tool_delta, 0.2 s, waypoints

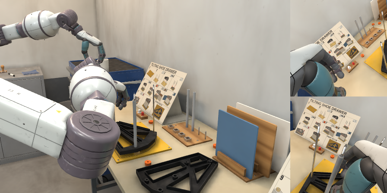R -144 379 1075, -7 96 28, 82 -11 57, 32, tips 21 32 153, 34 84 154, 9 84 154. L -276 222 1345, 0 100 0, -98 0 -18, 22, tips 21 -37 153, 33 -79 155, 9 -80 155. Base. Camera 547, 0 30 96, 100 1 0

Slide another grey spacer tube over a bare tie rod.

R487510448500500500495t500505500i500497500m500497500 L500500500500500500501t500500500i500500500m500500500 B500500500
